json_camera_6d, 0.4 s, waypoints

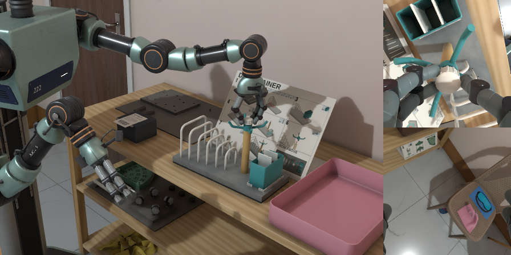R -165 155 1093, 57 82 6, 14 -2 -99, 126, tips 0 -75 146, 12 74 147, -12 74 147. L 182 -27 1455, -1 90 44, -93 15 -34, 22, tips 0 23 145, 12 -17 147, -12 -16 146. Base. Camera 1606, 1 -90 -43
{"right": {"position": [-0.165, 0.155, 1.093], "rotation": [0.809, -0.574, 0.127, 0.138, -0.024, -0.990], "gripper": 0.126, "thumb": [0.000, -0.075, 0.146], "index": [0.012, 0.074, 0.147], "middle": [-0.012, 0.074, 0.147]}, "left": {"position": [0.182, -0.027, 1.455], "rotation": [0.370, 0.411, -0.833, -0.929, 0.151, -0.338], "gripper": 0.022, "thumb": [0.000, 0.023, 0.145], "index": [0.012, -0.017, 0.147], "middle": [-0.012, -0.016, 0.146]}, "base": [0.000, 0.000, 0.000]}

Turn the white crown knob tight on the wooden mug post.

{"right": {"position": [-0.165, 0.155, 1.093], "rotation": [0.809, -0.574, 0.127, 0.137, -0.026, -0.990], "gripper": 0.126, "thumb": [0.000, -0.075, 0.146], "index": [0.012, 0.074, 0.147], "middle": [-0.012, 0.074, 0.147]}, "left": {"position": [0.182, -0.027, 1.456], "rotation": [-0.494, 0.371, -0.786, -0.870, -0.230, 0.437], "gripper": 0.007, "thumb": [0.000, 0.016, 0.143], "index": [0.012, -0.009, 0.145], "middle": [-0.012, -0.010, 0.144]}, "base": [0.000, 0.000, 0.000]}
